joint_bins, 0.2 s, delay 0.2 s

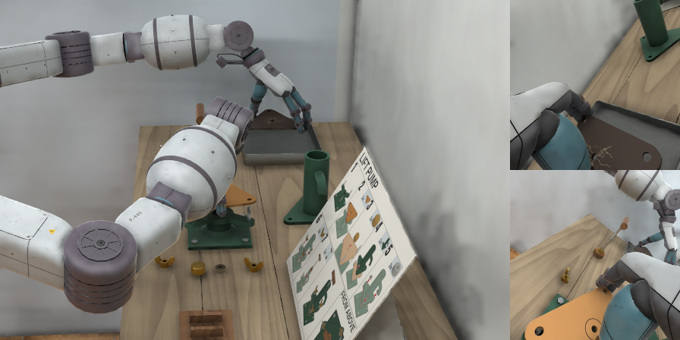R joints 110 25 -70 92 94 -68 -32, 743 109 99, 5 5 -100, -5 100 5, 119, tips 21 -20 148, 30 131 153, 6 133 153. L joints 111 57 -67 60 97 -61 -37, 924 544 83, 6 3 -100, -84 54 -4, 119, tips 21 16 150, 30 -133 151, 6 -134 153. Torso joints 282. Base. Camera 671 -1567 944, 8 90 -43, 100 -9 1

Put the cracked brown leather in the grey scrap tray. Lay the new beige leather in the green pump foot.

128 128 128 128 128 128 128 251 128 127 127 128 128 128 128 128 128 128 128 128 128 128 128 128 248 128 130 128 128 126 127 129 127 127 128 128 128 128
